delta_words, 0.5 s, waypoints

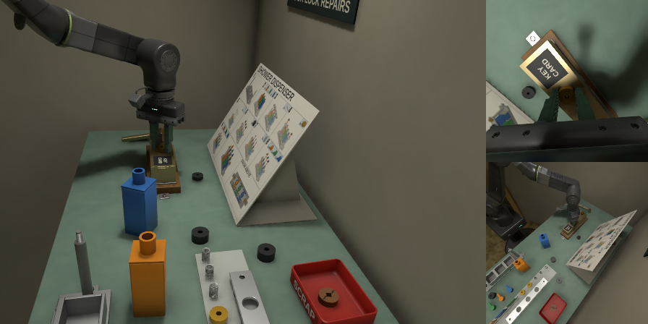R -177 413 878, 0 100 0, -94 0 35, 25. Camera 498, 3 45 89, 100 -8 0

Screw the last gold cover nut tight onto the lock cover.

R near 1 cw 8 open 12
